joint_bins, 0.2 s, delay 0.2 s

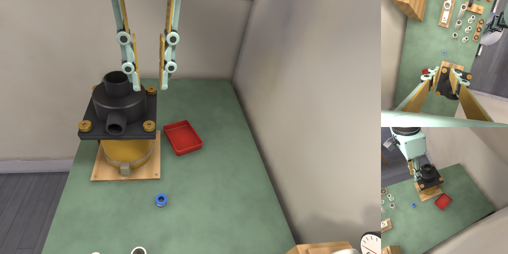R joints 45 33 91 0 56 129, 600 -564 367, -1 0 -100, -12 99 0, 36. Torso joints 166. Camera 250 -584 581, 70 -13 -70, -10 -99 9

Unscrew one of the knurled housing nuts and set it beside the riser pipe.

128 129 126 127 129 131 52 128
